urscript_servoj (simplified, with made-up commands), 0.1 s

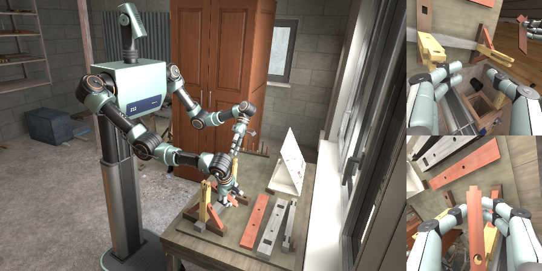R joints 46 -11 49 19 -91 109, 634 -33 236, 0 45 -89, -18 -88 -44, 17, tips 0 -16 145, 12 17 146, -12 18 146. L joints 22 21 97 61 -111 123, 506 214 317, 1 -58 -82, 23 -79 56, 39, tips 0 29 146, 12 -27 146, -12 -27 146. Torso joints 879. Base. Camera 1024 -856 915, -50 77 -40, 83 56 3
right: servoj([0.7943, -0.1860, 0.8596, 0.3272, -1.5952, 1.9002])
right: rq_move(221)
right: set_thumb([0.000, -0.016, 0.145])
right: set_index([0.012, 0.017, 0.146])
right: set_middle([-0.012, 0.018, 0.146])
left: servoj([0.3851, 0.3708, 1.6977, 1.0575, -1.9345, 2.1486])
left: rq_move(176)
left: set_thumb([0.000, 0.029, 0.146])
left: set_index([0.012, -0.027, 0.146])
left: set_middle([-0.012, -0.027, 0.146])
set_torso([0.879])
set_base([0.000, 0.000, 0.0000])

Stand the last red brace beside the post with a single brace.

right: servoj([0.8003, -0.1945, 0.8482, 0.3174, -1.5895, 1.9047])
right: rq_move(252)
right: set_thumb([0.000, 0.013, 0.129])
right: set_index([0.012, -0.007, 0.135])
right: set_middle([-0.012, -0.006, 0.136])
left: servoj([0.3841, 0.3848, 1.6870, 1.0726, -1.9257, 2.1411])
left: rq_move(177)
left: set_thumb([0.000, 0.028, 0.145])
set_base([0.002, 0.015, 0.0495])
